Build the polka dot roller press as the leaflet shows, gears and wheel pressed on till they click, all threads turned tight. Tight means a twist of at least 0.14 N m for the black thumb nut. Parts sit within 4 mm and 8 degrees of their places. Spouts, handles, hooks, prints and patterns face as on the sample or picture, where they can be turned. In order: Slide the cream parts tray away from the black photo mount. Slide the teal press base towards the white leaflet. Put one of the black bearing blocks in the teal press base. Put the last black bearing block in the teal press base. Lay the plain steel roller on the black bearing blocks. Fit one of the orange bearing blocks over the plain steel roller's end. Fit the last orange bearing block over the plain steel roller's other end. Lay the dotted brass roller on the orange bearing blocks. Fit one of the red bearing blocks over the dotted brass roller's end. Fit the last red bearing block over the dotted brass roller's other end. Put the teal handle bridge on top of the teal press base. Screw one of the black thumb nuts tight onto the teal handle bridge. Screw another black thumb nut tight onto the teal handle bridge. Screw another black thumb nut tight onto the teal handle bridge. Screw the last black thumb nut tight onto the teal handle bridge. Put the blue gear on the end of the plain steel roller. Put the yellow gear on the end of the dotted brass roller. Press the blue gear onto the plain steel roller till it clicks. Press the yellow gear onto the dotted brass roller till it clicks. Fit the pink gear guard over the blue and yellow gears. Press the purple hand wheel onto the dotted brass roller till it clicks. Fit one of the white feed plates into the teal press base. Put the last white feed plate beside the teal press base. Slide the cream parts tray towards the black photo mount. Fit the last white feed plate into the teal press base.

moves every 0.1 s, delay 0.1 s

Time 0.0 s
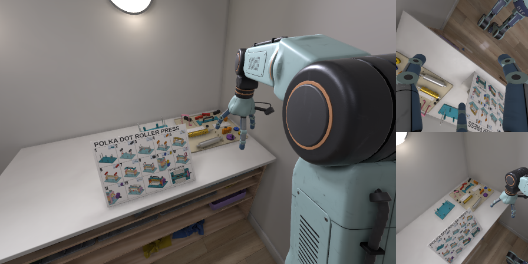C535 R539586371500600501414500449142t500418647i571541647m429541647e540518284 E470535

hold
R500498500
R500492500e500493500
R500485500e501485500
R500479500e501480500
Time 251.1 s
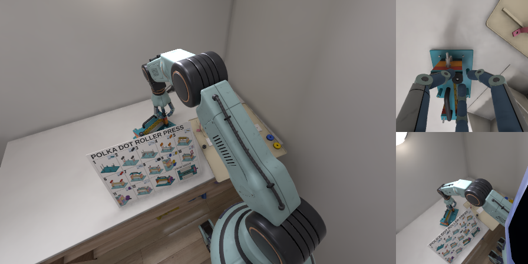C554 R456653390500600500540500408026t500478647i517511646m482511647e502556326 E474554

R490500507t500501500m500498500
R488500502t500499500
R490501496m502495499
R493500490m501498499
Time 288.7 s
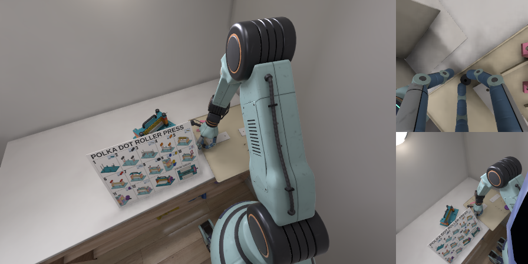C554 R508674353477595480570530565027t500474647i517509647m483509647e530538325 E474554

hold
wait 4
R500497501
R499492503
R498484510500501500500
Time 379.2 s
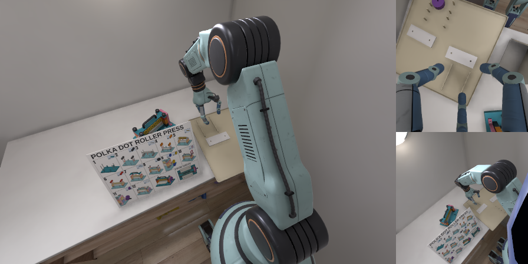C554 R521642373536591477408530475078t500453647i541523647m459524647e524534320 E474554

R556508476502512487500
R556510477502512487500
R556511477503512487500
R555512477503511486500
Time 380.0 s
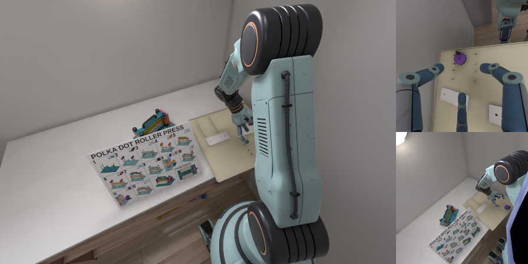C554 R571651352559574468424564512078t500453647i541523647m459524647e539534324 E474554

R541525482506510485500
R532524486505508487500
R520519492503505491500
R510513496502503494500
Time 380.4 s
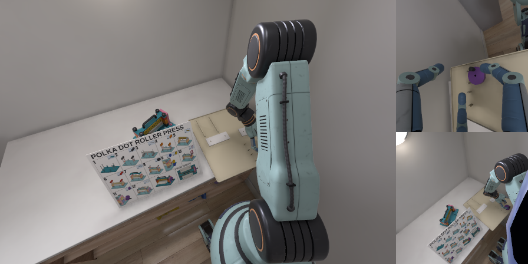C554 R587661345568564464442577527078t500453647i541523647m459524647e543543331 E474554

R503506499
hold
hold
hold
hold
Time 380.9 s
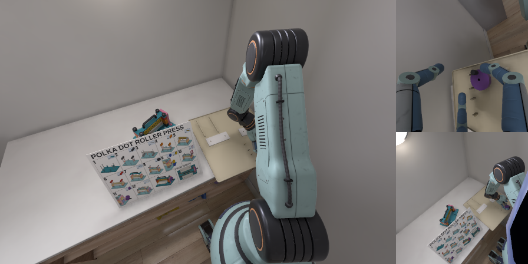C554 R589663345569562464445578529078t500453647i541523647m459524647e543545333 E474554

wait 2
R501500499500494499500t500503500i497498500m503498500
R502501499499488497500t500508499i490495499m509494499
R502504499498482495500t500503499i496498499m504497499
R502509499498480495500i501501500m499500500
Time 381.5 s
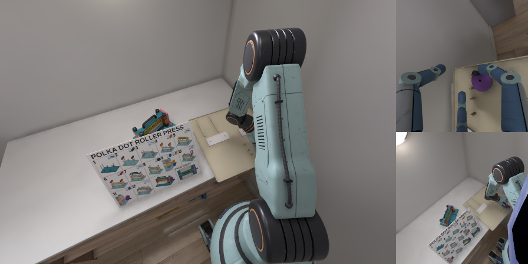C554 R590665345579558478445582516066t500458646i535520646m465520646e540545333 E474554

R501516499499486497500t500498500
R501522500500493498500
R501522500m499501500
R500517500
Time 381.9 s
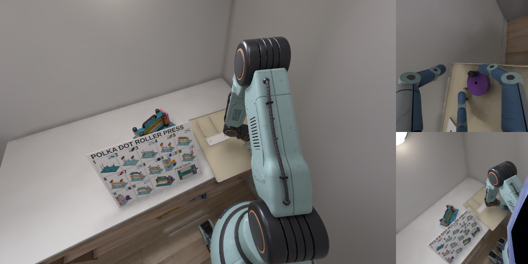C554 R590672345582555485445583510071t500457646i538522647m462521646e538552337 E474554

R499510500
R500505500
R500502500
Ri499501500
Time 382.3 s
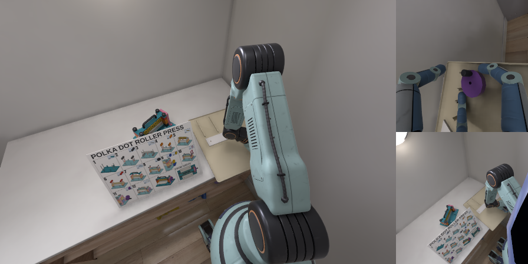C554 R590675345582556485445583510071t500457646i539521647m462522646e538555338 E474554

hold
Ri499502500
hold
Ri499503500
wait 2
Ri493497500m506496500
hold
Ri494498500m506496500
Ri496500500m506497500
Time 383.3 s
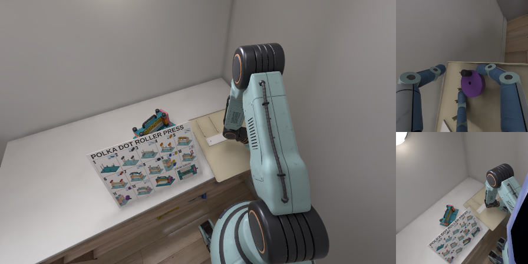C554 R590675345582556485445583510064t500457646i534518647m466519647e538555338 E474554

Ri496500500m507497500
hold
Ri497501500m505498500
hold
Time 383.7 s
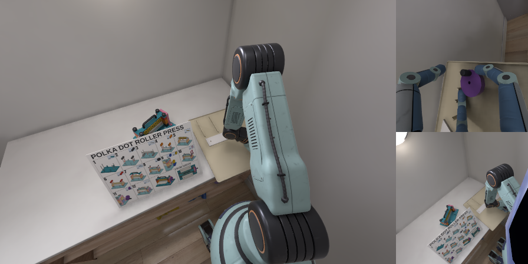C554 R590675345582556486445583510063t500457646i533517647m467519648e538555338 E474554

hold
Ri498501500m505497499
R501498500
R501495500
R500493499i497500500
R500493499i496499500
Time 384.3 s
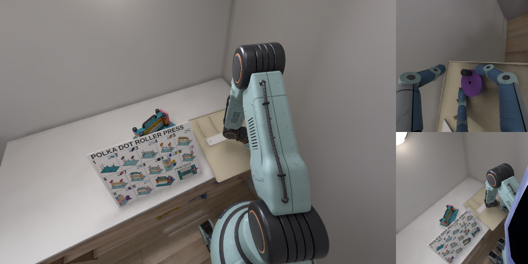C554 R590673345582556485445583510064t500457646i534518647m468519648e538553337 E474554

R501494500i495498500
R501497500i494498499
R500499500m505498499
Ri495498500m505499499
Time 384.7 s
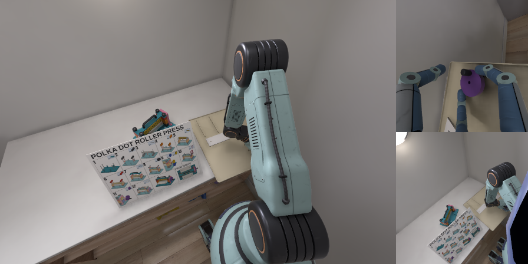C554 R590672345582556485445583510062t500457646i532518648m467517648e538552336 E474554

Ri495498500
Ri494497500
hold
hold
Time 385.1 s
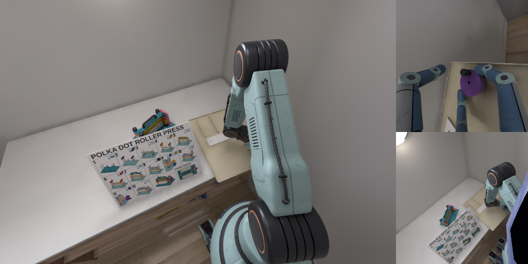C554 R590672345582556485445583510062t500457646i532516648m467517648e538552337 E474554

R500497500501501500500
R499494501503503500500
R496489503508508500500
R492485505514515500500
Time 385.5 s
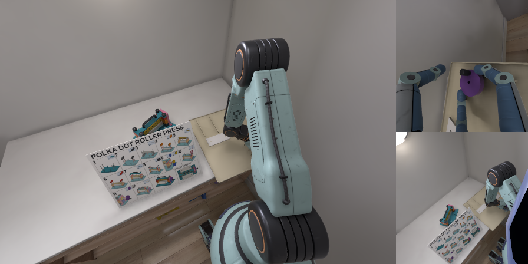C554 R590670345581556484446583515062t500457646i532516649m467517648e538549335 E474554

R486482509522523500500
R480482513529530500500
R473484517531534500500
R468486520532536501500
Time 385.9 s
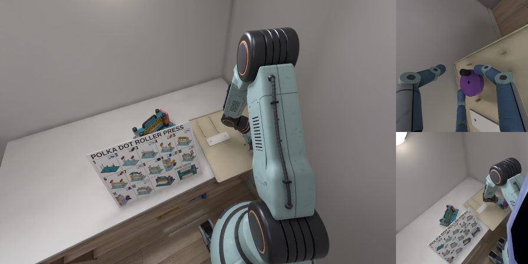C554 R582663349573564477461568562062t500457646i532516649m467517648e537542330 E474554

R464488522531537502500
R462490524529538503500
R458492526528540504500
R456493527526542505500
